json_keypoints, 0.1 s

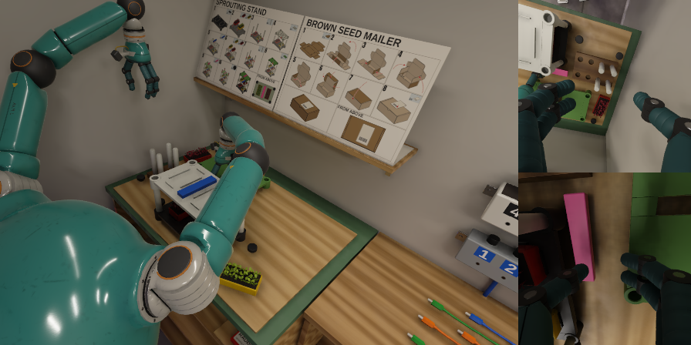R 606 -21 78, -15 5 -99, 93 -33 -16, 36, tips 0 -27 146, 12 26 147, -12 26 147. L 538 235 394, -1 2 -100, 15 99 2, 67, tips 0 42 145, 12 -41 146, -12 -41 146. Base. Camera -203 -466 768, 77 29 -57, 40 -91 8
{"right": {"points": [624.2, -27.4, 196.7, 580.3, -11.9, 82.6, 632.6, -30.4, 73.8], "thumb": [0.0, -27.1, 145.6], "index": [11.5, 26.1, 146.7], "middle": [-11.5, 26.3, 146.7]}, "left": {"points": [539.1, 232.9, 514.3, 544.5, 277.8, 395.0, 531.2, 192.2, 393.7], "thumb": [0.0, 42.3, 145.2], "index": [11.5, -41.5, 146.4], "middle": [-11.5, -41.5, 146.2]}, "base": [0.0, 0.0, 0.000]}

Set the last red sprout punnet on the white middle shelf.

{"right": {"points": [609.3, -21.3, 186.6, 564.5, -5.4, 72.9, 616.7, -23.9, 63.6], "thumb": [0.0, -26.8, 145.6], "index": [11.5, 26.2, 146.7], "middle": [-11.5, 26.7, 146.7]}, "left": {"points": [539.4, 232.7, 513.9, 544.7, 277.6, 394.6, 531.5, 192.0, 393.3], "thumb": [0.0, 42.1, 145.1], "index": [11.5, -41.8, 146.4], "middle": [-11.5, -41.7, 146.0]}, "base": [0.0, -0.1, 0.000]}
